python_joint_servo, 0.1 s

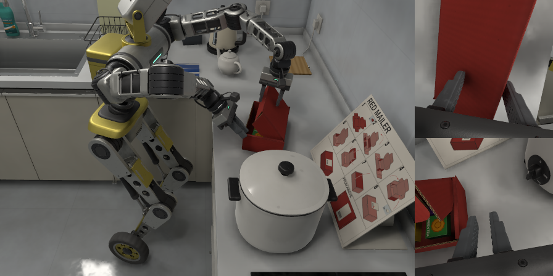R joints 121 26 -129 128 -132 65 115, 462 -97 130, 71 2 -70, 3 -100 0, 18. L joints 106 16 -107 66 -66 90 -42, 519 93 154, -11 0 -99, -99 -3 11, 54. Torso joints 353. Base. Camera 597 -1044 896, -21 74 -64, 96 29 2
right.servo_j([2.112, 0.457, -2.246, 2.235, -2.299, 1.134, 2.004])
right.gripper.move(0.018)
left.servo_j([1.847, 0.285, -1.873, 1.151, -1.159, 1.564, -0.737])
left.gripper.move(0.054)
torso.move(0.353)
base.move(0.000, 0.000, 0.000)

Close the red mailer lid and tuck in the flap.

right.servo_j([2.107, 0.470, -2.243, 2.234, -2.297, 1.136, 1.988])
left.servo_j([1.882, 0.380, -1.909, 1.418, -1.285, 1.386, -0.567])
